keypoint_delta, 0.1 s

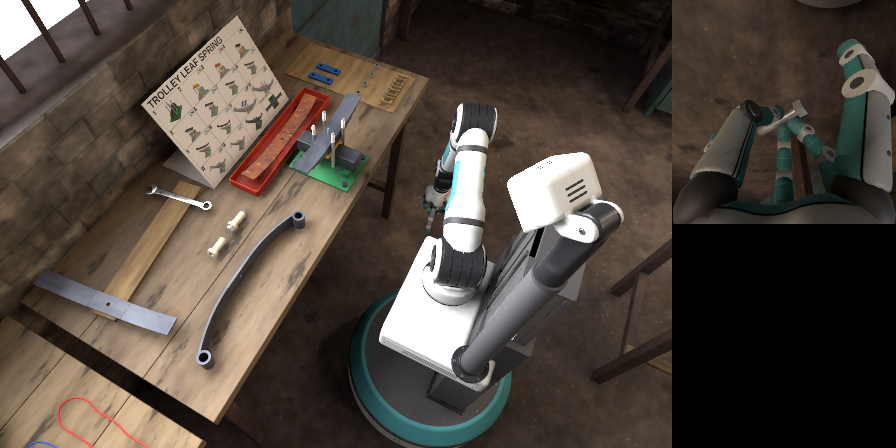R 376 1474 987, 0 100 -1, -77 0 64, 8, tips 0 -13 146, 89 -29 145, 7 9 147, -6 9 146, -90 -29 145. Base. Camera 1923, 0 85 53, 100 0 0

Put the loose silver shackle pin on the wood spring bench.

R500480500494500504506500495t500512493i500500500m494489493r506491494l500500500 B500500500
